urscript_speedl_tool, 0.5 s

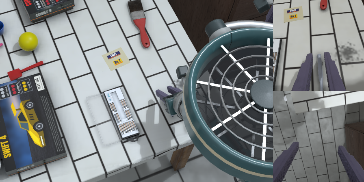R 360 833 588, -2 100 0, -13 0 99, 80. L 119 1013 541, -26 74 62, 92 0 39, 22. Camera 1058, 4 88 47, 100 -4 0

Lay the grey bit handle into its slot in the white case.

speedl(in_tool([0.000, 0.000, 0.000, 0.00, 0.00, 0.00]), a=5) # right
rq_move(0) # right
speedl(in_tool([-0.031, 0.000, 0.036, 0.00, 0.00, 0.00]), a=5) # left
rq_move(184) # left
